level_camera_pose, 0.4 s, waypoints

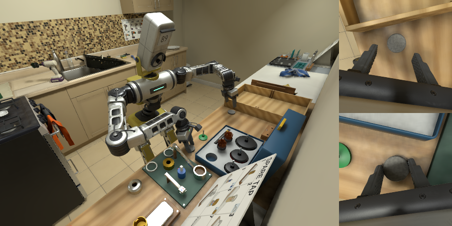R 73 604 595, 28 96 -10, -34 0 -94, 48. L 373 540 915, 27 96 10, 34 0 -94, 68. Base. Camera 622, -3 55 84, 100 6 0
R518651399528596490466500406048 L593635479527596510534500406068 B500500500

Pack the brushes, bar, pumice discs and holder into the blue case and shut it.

R519646398527596490465500406038 B499500500
